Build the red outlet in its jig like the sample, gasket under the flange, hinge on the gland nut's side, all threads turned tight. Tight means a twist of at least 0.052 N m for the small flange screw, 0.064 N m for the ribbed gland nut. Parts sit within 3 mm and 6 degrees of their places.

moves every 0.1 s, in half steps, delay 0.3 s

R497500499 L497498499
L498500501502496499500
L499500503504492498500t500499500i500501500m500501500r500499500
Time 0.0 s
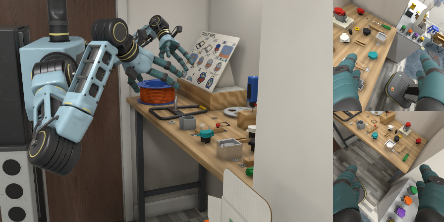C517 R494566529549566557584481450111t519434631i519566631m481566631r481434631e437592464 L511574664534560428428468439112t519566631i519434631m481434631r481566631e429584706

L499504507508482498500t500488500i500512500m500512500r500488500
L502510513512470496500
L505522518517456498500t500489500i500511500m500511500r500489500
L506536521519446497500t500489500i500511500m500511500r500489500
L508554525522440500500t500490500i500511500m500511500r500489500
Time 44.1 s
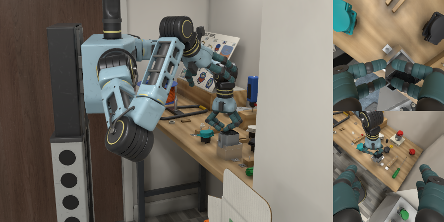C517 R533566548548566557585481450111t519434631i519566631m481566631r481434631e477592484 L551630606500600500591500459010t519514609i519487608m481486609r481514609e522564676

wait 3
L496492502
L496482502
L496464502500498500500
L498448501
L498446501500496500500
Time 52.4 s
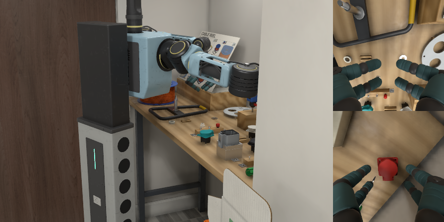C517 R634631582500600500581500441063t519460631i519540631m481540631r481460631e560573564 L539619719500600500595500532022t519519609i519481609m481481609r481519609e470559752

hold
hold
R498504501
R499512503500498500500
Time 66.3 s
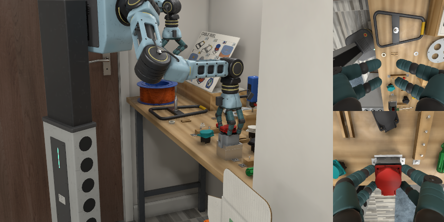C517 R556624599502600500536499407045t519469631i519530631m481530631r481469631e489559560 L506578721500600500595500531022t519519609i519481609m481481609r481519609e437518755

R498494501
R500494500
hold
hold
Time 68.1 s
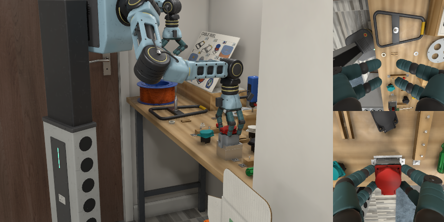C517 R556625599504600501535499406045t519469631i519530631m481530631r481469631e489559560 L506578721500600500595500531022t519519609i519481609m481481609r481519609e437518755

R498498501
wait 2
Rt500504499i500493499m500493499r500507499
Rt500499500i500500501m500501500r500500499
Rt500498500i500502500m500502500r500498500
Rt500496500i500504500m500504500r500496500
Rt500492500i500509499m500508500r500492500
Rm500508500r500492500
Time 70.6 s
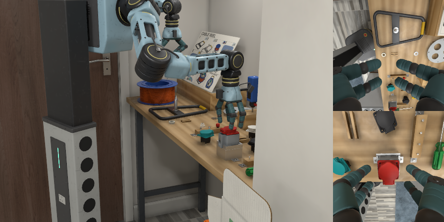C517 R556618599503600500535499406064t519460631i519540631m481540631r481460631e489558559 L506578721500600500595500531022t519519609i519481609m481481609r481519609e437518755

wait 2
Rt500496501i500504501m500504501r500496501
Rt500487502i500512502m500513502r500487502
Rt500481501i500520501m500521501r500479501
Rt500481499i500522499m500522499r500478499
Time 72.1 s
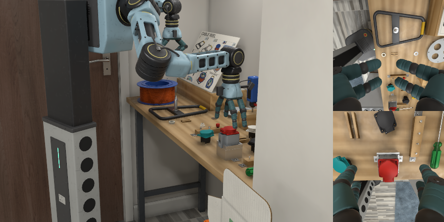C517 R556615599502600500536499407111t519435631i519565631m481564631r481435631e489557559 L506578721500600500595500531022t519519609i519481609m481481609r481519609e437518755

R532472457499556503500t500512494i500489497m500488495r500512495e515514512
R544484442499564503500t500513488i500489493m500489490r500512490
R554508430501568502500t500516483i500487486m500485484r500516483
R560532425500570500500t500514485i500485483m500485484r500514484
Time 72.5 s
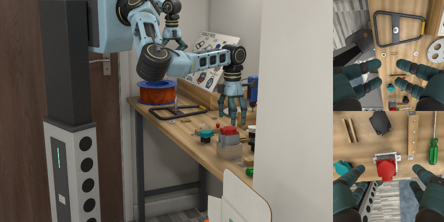C517 R557613598502600500527499404087t519449631i519552631m481552631r481448631e490558559 L506578721500600500595500531022t519519609i519481609m481481609r481519609e437518755

R559562425500570500500t500510489i500487485m500488487r500512487
R553588433498568501500t500509494i500490489m500491491r500509491
R542610445498560501500t500509497i500491493m500492495r500508495e531530534
R529622461499552498500t500510499i500491496m500491497r500509497
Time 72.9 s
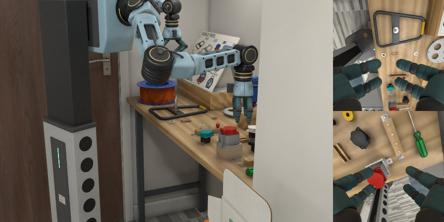C517 R566612588500600500490500401049t519470615i519535620m481533618r481467618e493560561 L506578721500600500595500531022t519519609i519481609m481481609r481519609e437518755

R517616476499538498500t500505500i500490499m500490499r500511499
R506602486498526496500t500505500i500495500m500494500r500505500
R501572493i500495500m500495500r500505500
R498544496499508498500t500501499i500498499m500499499r500501499
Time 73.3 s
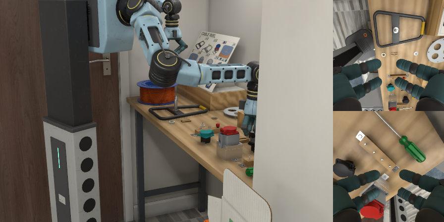C517 R573625579499600501460500408029t519479609i519525610m481524610r481476609e499564566 L506578721500600500595500531022t519519609i519481609m481481609r481519609e437518755

R497520499t500503498i500494497m500495497r500506497
Rt500501499i500498499m500498499r500501499
R498500501499500498500t500503499i500496498m500495498r500504498
R498498501t500499501i500501501m500501501r500499501
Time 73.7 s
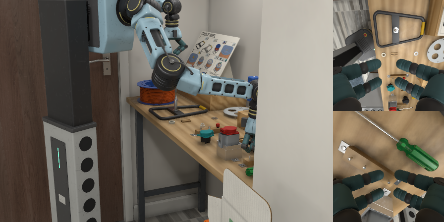C517 R575640577499600500447500415015t519485609i519517609m481516609r481484609e501567570 L506578721500600500595500531022t519519609i519481609m481481609r481519609e437518755

Ri500500502m500501502r500499502
hold
Ri500500501
R497502499
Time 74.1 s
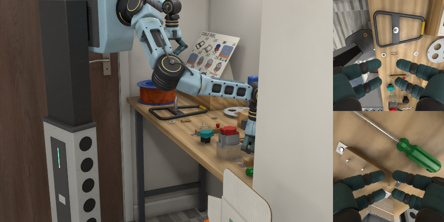C517 R575641577500600500447500416010t519487608i519513607m481513607r481487607e501567570 L506578721500600500595500531022t519519609i519481609m481481609r481519609e437518755

R497506499
R497510499
R498512501
R498512501
R497510499
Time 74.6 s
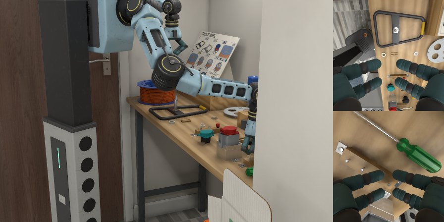C517 R575642577500600500447500415012t519486609i519514609m481514609r481486609e501567570 L506578721500600500595500531022t519519609i519481609m481481609r481519609e437518755

R497506499
R496504500
hold
hold
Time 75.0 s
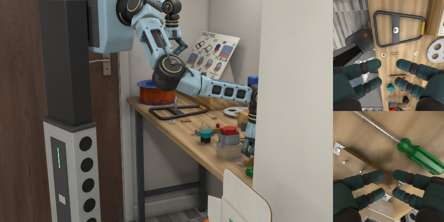C517 R575644577500600500447500415012t519486609i519514609m481514609r481486609e501568571 L506578721500600500595500531022t519519609i519481609m481481609r481519609e437518755

hold
Rt500505501i500495500m500495500r500505500
hold
Rt500505500i500495500m500495500r500505500
Rt500505500i500495500m500495500r500505500
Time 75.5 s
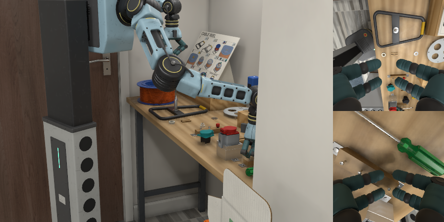C517 R575645577500600500447500415012t519486609i519514609m481514609r481486609e501568571 L506578721500600500595500531022t519519609i519481609m481481609r481519609e437518755

Rt500505500i500495500m500495500r500505500
Rt500501499i500499499m500499499r500501499
Rt500502498i500496497m500496497r500504497
Rt500502498i500497498m500497498r500503498
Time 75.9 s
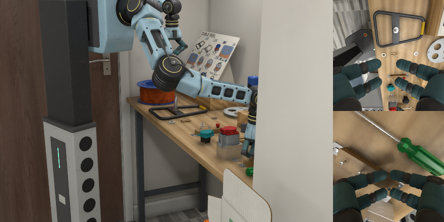C517 R575645577500600500447500415001t519491609i519509609m481509609r481491609e501568571 L506578721500600500595500531022t519519609i519481609m481481609r481519609e437518755

Rt500503499i500496498m500496498r500504498
Ri500497499m500497499r500503499
hold
hold
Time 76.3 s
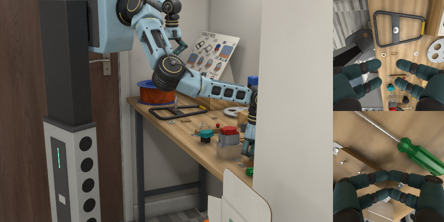C517 R574645577500600500447500415000t519494608i519506608m481507609r481493608e501568571 L506578721500600500595500531022t519519609i519481609m481481609r481519609e437518755

R498492501t500501499m500497498
R498484501i500498498
R498466501500498500500
R497446504500494500500t500501499e494490488
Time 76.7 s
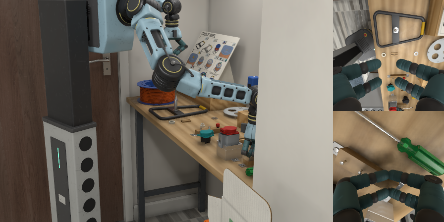C517 R574645577500600500447500415000t519494609i519506609m481507609r481494609e501568571 L506578721500600500595500531022t519519609i519481609m481481609r481519609e437518755

R494422510500486500500e491484482
R489404519498478501500e491480478
R484394535499470503500
R477392552497464504500
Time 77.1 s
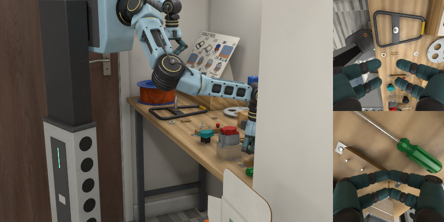C517 R575641577500600500447500415000t519494609i519507609m481507609r481494609e500567570 L506578721500600500595500531022t519519609i519481609m481481609r481519609e437518755

R469404572497460504500t500500499i500499499
R464420588497456504500
R458442599497450504500
R458464602498448505500e515492499
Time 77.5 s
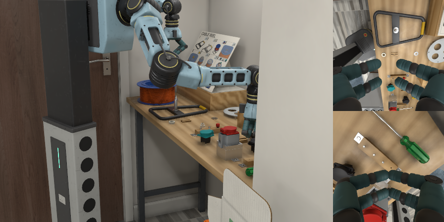C517 R573626581500600499459499409000t519494609i519507609m481507609r481494609e498564566 L506578721500600500595500531022t519519609i519481609m481481609r481519609e437518755

R459490592498448505500e518496504
R467514577498452505500
R478530554499462503500i500498499
R485540532501474502500t500501499
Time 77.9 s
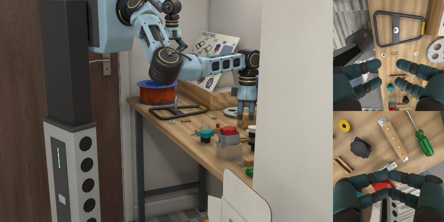C517 R568616593499600497479497402000t519493608i519507608m481507609r481494609e499561564 L506578721500600500595500531022t519519609i519481609m481481609r481519609e437518755

R490536516500484500500
R494528505
hold
hold
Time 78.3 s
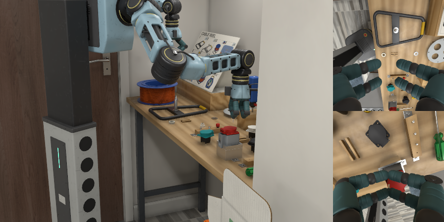C517 R564619605498600495505495400000t519493608i519506608m481507609r481494609e501561565 L506578721500600500595500531022t519519609i519481609m481481609r481519609e437518755

hold
hold
R497502499
R496504500
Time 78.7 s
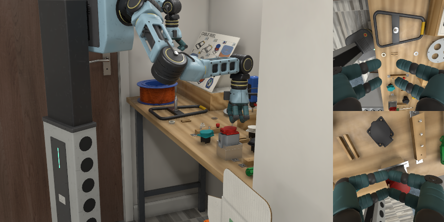C517 R563622606498600495508495400000t519493608i519506608m481507609r481494609e501561565 L506578721500600500595500531022t519519609i519481609m481481609r481519609e437518755

R496506500500502500500
R496506500
R497504499
R497502499
hold
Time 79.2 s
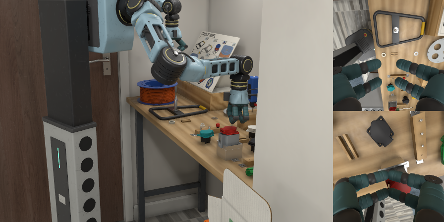C517 R563623606498600495508495400000t519493608i519506608m481507609r481494609e501561565 L506578721500600500595500531022t519519609i519481609m481481609r481519609e437518755

R497500499
hold
hold
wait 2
R496500502
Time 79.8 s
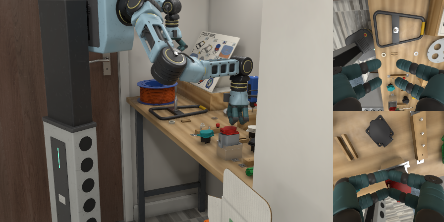C517 R563624605498600495508495400000t519493608i519506608m481507609r481494609e501561565 L506578721500600500595500531022t519519609i519481609m481481609r481519609e437518755

R497500504
hold
R499500503
Rt500502500
R498502501
hold
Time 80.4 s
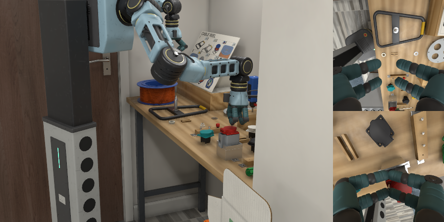C517 R563624606498600495508495400000t519493608i519506608m481507609r481494609e501561565 L506578721500600500595500531022t519519609i519481609m481481609r481519609e437518755

Rt500501499
R497500499
hold
Rr500502498
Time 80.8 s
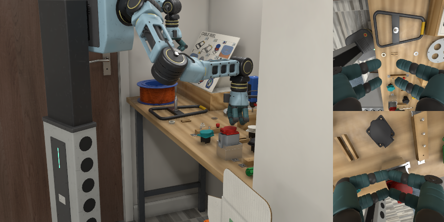C517 R563625606498600495508495400000t519494609i519506609m481507609r481494609e502562565 L506578721500600500595500531022t519519609i519481609m481481609r481519609e437518755

hold
Rm500498498
hold
hold
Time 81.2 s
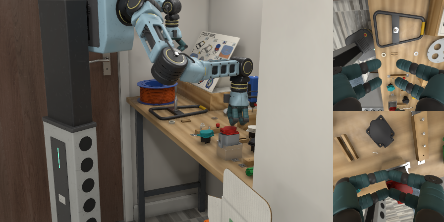C517 R563625606498600495508495400000t519493609i519506609m481507609r481494609e502562565 L506578721500600500595500531022t519519609i519481609m481481609r481519609e437518755

R496496500
R496494500i500499499r500501499
R496490500
R497488499
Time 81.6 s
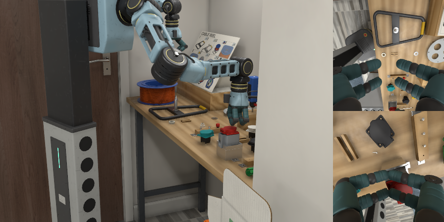C517 R563625606498600495508495400000t519493609i519506609m481507609r481494609e502562565 L506578721500600500595500531022t519519609i519481609m481481609r481519609e437518755

R497488499
R497490499
hold
hold
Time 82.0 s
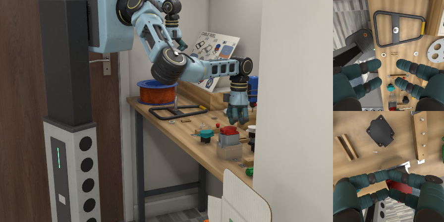C517 R563624606498600495508495400000t519494608i519507609m481507609r481493609e501561565 L506578721500600500595500531022t519519609i519481609m481481609r481519609e437518755

hold
hold
R497500499
R499502498
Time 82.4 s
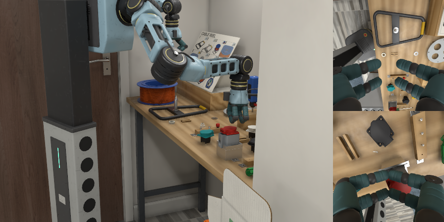C517 R563623606498600495508495400000t519494608i519507609m481507609r481493609e501561565 L506578721500600500595500531022t519519609i519481609m481481609r481519609e437518755

hold
R499504498
R499502498502498499500
R497502499i500498499
R497500499
R497500499500500500500
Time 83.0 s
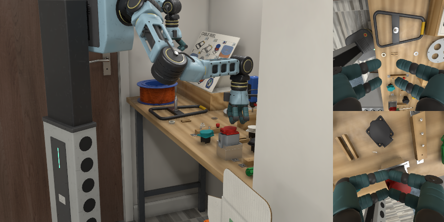C517 R563624606498600495508495400000t519494608i519507609m481507609r481493609e501561565 L506578721500600500595500531022t519519609i519481609m481481609r481519609e437518755

R497498499
hold
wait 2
R498500501
hold
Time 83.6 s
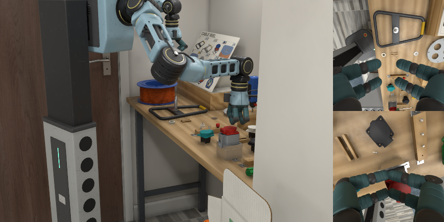C517 R563624605498600495508496400000t519494608i519507609m481507609r481493609e501561565 L506578721500600500595500531022t519519609i519481609m481481609r481519609e437518755

R499500503
R497500504
R497500504
hold
R498500501
R497500499m500499499
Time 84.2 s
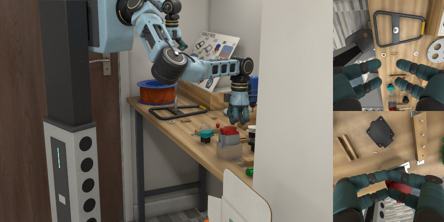C517 R564624606498600495508496400000t519494608i519507609m481507609r481493609e502561565 L506578721500600500595500531022t519519609i519481609m481481609r481519609e437518755

R497502499
hold
hold
Rm500498499
hold
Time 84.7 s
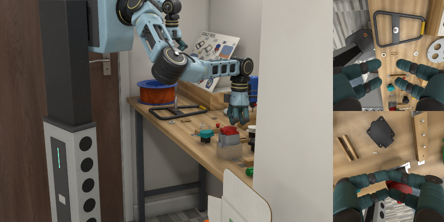C517 R564625606498600495508496400000t519494608i519507609m481507609r481493609e502561565 L506578721500600500595500531022t519519609i519481609m481481609r481519609e437518755

hold
R497496499i500499499
R497494499
R497490499
R496488500
R496488500
R497490499
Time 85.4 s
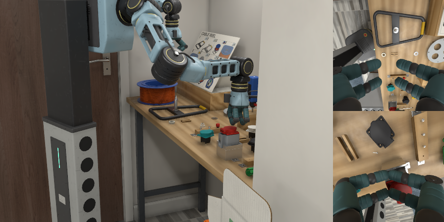C517 R564625606498600495508496400000t519494608i519507609m481507609r481493609e502561565 L506578721500600500595500531022t519519609i519481609m481481609r481519609e437518755

R497492499
hold
Ri500498499
hold
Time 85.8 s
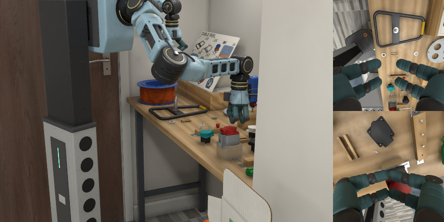C517 R563623606498600495508496400000t519494608i519507609m481507609r481493609e502561565 L506578721500600500595500531022t519519609i519481609m481481609r481519609e437518755

hold
R497492499t500500499i500499499m500499499r500501499
R499484498500502500500t500496500i500503500m500503500r500497500
R505478488500510500500t500493500i500507500m500507500r500493500
R513476478502518499500t500492501i500508501m500508501r500492501e499504503
R523486461502528499500t500495501e498508505
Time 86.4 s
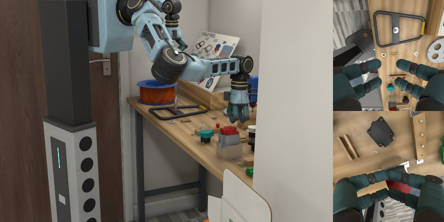C517 R563623606498600495508496400000t519493608i519507608m481507609r481493609e502561565 L506578721500600500595500531022t519519609i519481609m481481609r481519609e437518755

R532498448504538498500m500503500r500497500
R540514437502544499500i500501500r500499500
R545528430503548496500t500501500
R548542426501548497500m500499500
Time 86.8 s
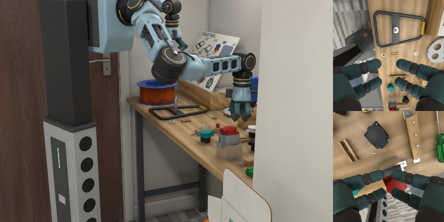C517 R565620603498600496501496400011t519486609i519514609m481514609r481487609e501561565 L506578721500600500595500531022t519519609i519481609m481481609r481519609e437518755

R548554426502550495500
R544568428500548496500
R541578435500546496500
R531578446500538496500e525522532
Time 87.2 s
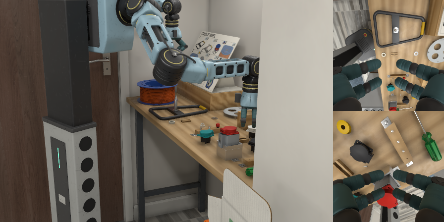C517 R572623593497600499477498403012t519486609i519515609m481515609r481486609e502562566 L506578721500600500595500531022t519519609i519481609m481481609r481519609e437518755

R524570459500530496500
R514550475
R505532488499510498500
R500514496499504498500
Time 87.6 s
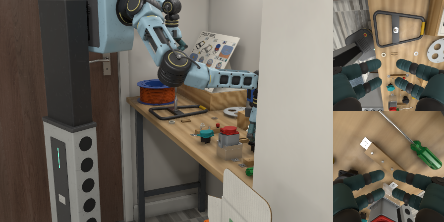C517 R579634583498600500454499411012t519486609i519515609m481514609r481486609e506564570 L506578721500600500595500531022t519519609i519481609m481481609r481519609e437518755

hold
hold
R497500499
hold
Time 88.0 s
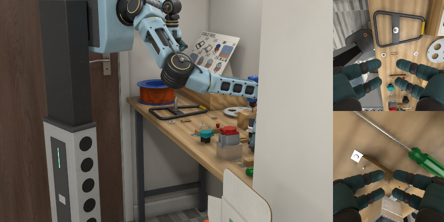C517 R581641580499600500447500415012t519486609i519515609m481514609r481486609e508566573 L506578721500600500595500531022t519519609i519481609m481481609r481519609e437518755

hold
R497500499
R497504499
R497508499
R497512499
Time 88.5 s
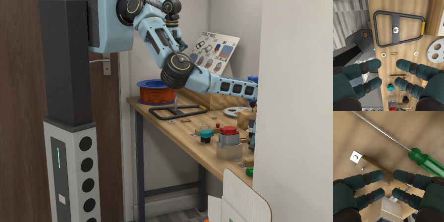C517 R582641580500600500447500415012t519486609i519515609m481514609r481486609e508566573 L506578721500600500595500531022t519519609i519481609m481481609r481519609e437518755

R498512501
R498512501
hold
R497504499
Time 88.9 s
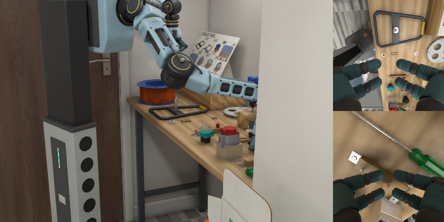C517 R581643580500600500447500415012t519486609i519515609m481514609r481486609e508567573 L506578721500600500595500531022t519519609i519481609m481481609r481519609e437518755

hold
hold
hold
Rt500505500i500495500m500495500r500505500
